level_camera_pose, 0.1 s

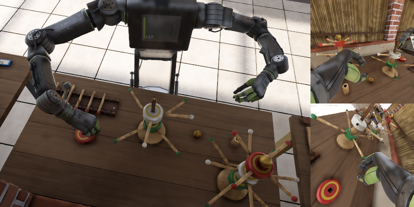R -226 898 413, 4 100 -8, 98 -5 -17, 14, tips 15 32 124, 24 62 126, 6 62 125, -10 40 66, -21 39 59. L 392 811 552, -73 68 -10, 23 38 89, 30, tips 15 -24 125, 24 -69 126, 6 -69 125, -10 -40 66, -21 -39 60. Base. Camera 1073, 4 85 52, 100 -5 0
R444725353504600492598495483014t500500500i500500500m500500500r500500500l500500500 L598703388427568490523538589030t500500500i500500500m500500500r500500500l500500500 B500500500

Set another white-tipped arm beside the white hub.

R436729366502600494598497483015i500501500 Lr499500500l500501499
